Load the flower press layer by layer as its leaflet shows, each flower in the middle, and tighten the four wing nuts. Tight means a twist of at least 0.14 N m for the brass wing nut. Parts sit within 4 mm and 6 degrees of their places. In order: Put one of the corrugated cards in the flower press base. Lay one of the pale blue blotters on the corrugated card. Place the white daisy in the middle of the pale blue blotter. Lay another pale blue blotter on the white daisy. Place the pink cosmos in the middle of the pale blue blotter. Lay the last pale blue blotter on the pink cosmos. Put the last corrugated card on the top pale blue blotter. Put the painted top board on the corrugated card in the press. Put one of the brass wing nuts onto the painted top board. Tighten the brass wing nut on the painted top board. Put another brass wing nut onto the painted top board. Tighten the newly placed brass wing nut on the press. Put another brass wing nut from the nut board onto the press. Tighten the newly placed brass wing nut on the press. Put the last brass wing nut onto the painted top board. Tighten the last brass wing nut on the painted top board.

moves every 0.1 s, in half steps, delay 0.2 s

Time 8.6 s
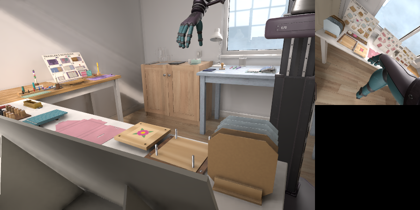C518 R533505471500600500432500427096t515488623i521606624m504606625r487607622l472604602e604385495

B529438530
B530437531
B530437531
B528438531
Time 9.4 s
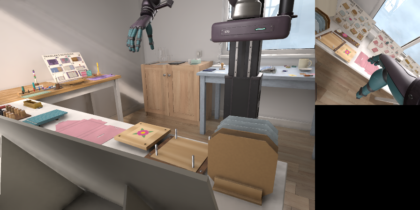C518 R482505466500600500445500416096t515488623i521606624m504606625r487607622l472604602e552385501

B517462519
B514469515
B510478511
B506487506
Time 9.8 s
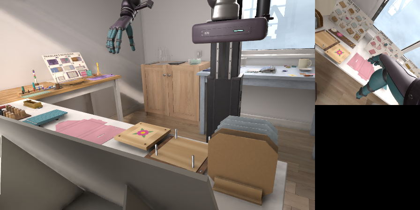C518 R462505461500600500451500413096t515488623i521606624m504606625r487607622l472604602e526385501

hold
hold
hold
hold
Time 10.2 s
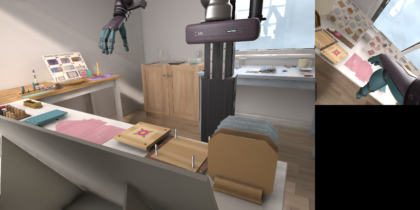C518 R459505460500600500452500412096t515488623i521606624m504606625r487607622l472604602e522385500

hold
hold
hold
hold
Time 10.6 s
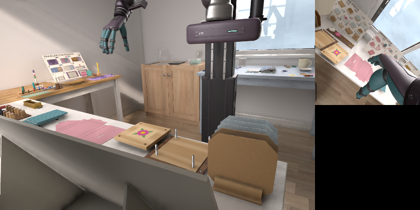C518 R459505460500600500452500412096t515488623i521606624m504606625r487607622l472604602e523385501

Rm500497500
Ri498500500m500480498r500487501l500497502
Ri496500500m501453483r500460494l502476507
Ri495500500m502445459r502440468l506444494
Rm502462455r503451451l507440465
Ri498500500m501486469r503478455l504464454
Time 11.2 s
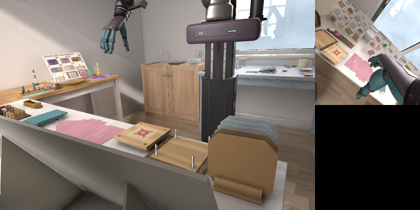C518 R459505460500600500452500412090t515488623i519605624m504581621r487588622l472596606e522385501

Rl501493468
Rm500500496r500500492l500501487
Rt500502501i500498501r500500497l501501495
R508500491t500512501i500489501
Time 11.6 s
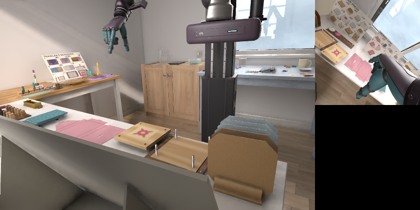C518 R459505460500600500452500412071t515488623i515605624m506543575r490540568l478539564e522385501

R517502478i500488501
R536508452t500513501i500487500
R554514425i500488500
R570520405t500506499i500487500
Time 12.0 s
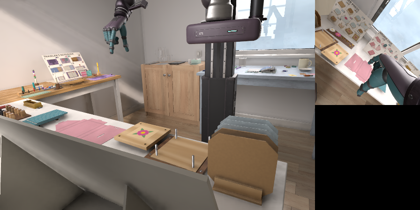C518 R460505459500600500452500412057t515497625i515595625m506544574r490540566l479539560e523385500

R578524393t500509499i500487500
R583526389t500510500i500488500
R584528388t500510500i500488500
R584528388t500510500i500488500
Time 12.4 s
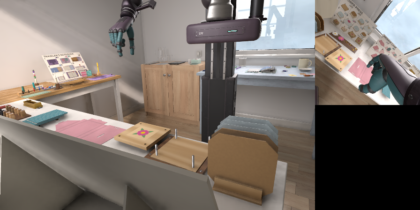C518 R469508445500600500452500412039t515507625i515579625m506544574r490540566l479539560e522385499

R583528389t500509500i500488500
R581528388t500510500i500495500e400590513
R581528388t500511500i500495500e392598486
R581530388t500512500i500497500e390600456
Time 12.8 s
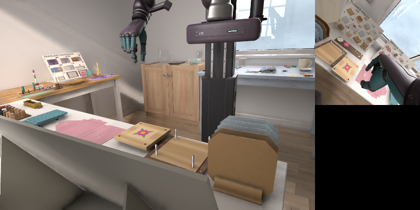C518 R482513426500600500452500412019t515520625i516564626m506544574r490540566l479539560e512393503

R581530388t500502499i500495499l500500499e398594423
R584532388t500501500i500499500e408590396
R586532384t500504499i501496499e422584372
R586532384t501512497i502491497m500500498r500500498l500500498e439580357
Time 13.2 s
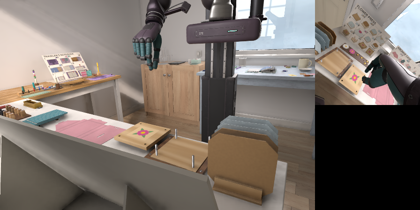C518 R495518407500600500452500412004t515532625i516559625m506544574r490540566l479539560e494409498

R585532386t500501500i500501500m500500499r500500499l500500499e456574349
R584532388t499500500i500501500r499500500l500500501e474568346
R583534389t500504499i500496499m500500499r500500499l500500499e492564346
R583534389t501512496i501488496m500500497r500500497l501500497e507562349
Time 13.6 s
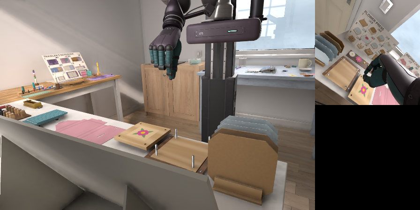C518 R510525385500600500452500412000t515536623i517555624m506544573r490540565l479539558e481425470

R583534392t500498501i499505501m500500499r500500499l501500500e520558353
R583534392i499508502m500500502r500500502l500500502e532558358
R582534391t500496502r500500502l500500502e542556364
R579536394m500500502r500500502l500500501e546560377
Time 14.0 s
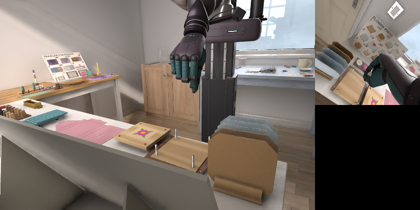C518 R521530368500600500452500412000t515539623i517552624m506544571r490540563l479539557e482433451

R577538398l500500501e554554385
R565534416e548548409
R549528437e540538433
R529516464
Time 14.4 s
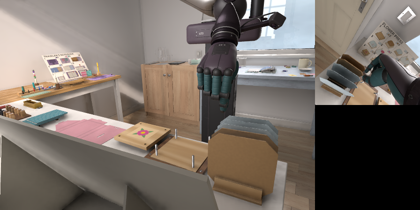C518 R534536349500600500452500412001t515535625i516558625m506544574r490540566l479539559e488442429

R514508483
hold
hold
R499498502500498500500
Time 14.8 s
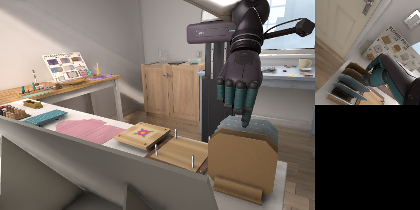C518 R540540341500600500452500412001t515535625i516558625m506544574r490540566l478539560e494447420

hold
hold
hold
hold
hold
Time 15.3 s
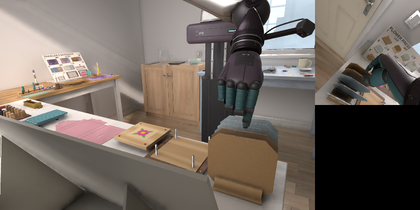C518 R540540341500600500453500412001t515535625i516558625m506544574r490540566l478539560e494447420

hold
R499498504
hold
R499496504
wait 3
R501508503500504500500
R499520504500508500500
R498534506500510500500
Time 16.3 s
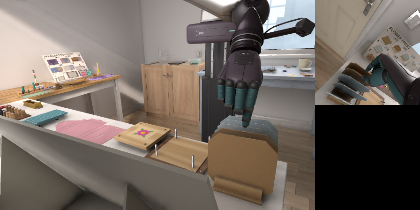C518 R540540341500600500453500412001t515535625i516558625m506544574r490540566l478539560e493446420

R498540506
R498538506500506500500
R499530504
hold
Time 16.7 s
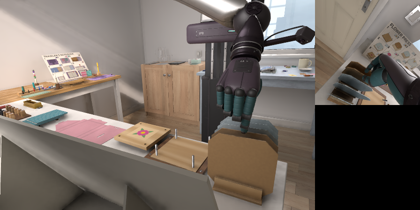C518 R540544341500600500449500414001t515535625i516558625m506544574r490540566l478539560e494449419

R501508503
R501502503
Re495508504
hold
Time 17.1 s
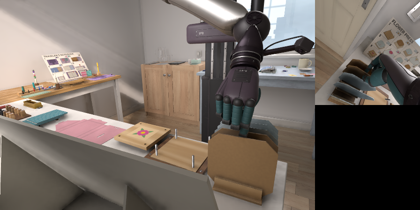C518 R540548341500600501448501415001t515535625i516558625m506544574r490540566l478539560e495452418

hold
hold
Rt500506500i500496501
hold
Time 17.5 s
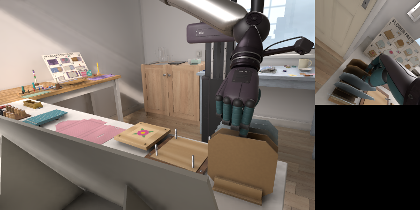C518 R540548342500600501448501415001t515535625i516558625m506544574r490540566l478539560e494453418

Rt500506500i501494500
Rt500503499i501494498
R501492503t500507498i501491497m500500498r500500498l500500498
R501480503t500508497i501491497m500500497r500500497l501500497
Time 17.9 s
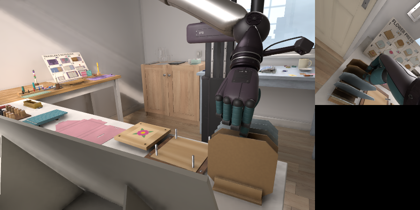C518 R540548341500600500448501415000t515540625i516556627m506544574r490540566l478539560e494453418

R499450502t501509497m500500497r500500497
R499416502m500500497r500500497l501501497e493448517
R499380502m500500497r500500497e496422524
R501352503m500500497r500500497l500500498e498406532
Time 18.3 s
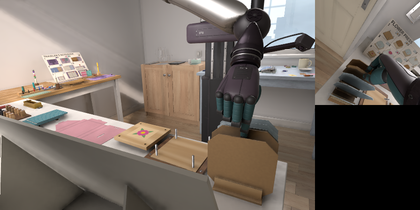C518 R540544341500600500447500415000t515540625i516554626m506544571r490540563l479539557e494448419

R499336504497510498500m500500497r500500497l500500498e499402538
R498334506496526492500e505408537
R495344511491550485500m500500497r500501498l500501498e508424532
R492360519487574477500e512436525
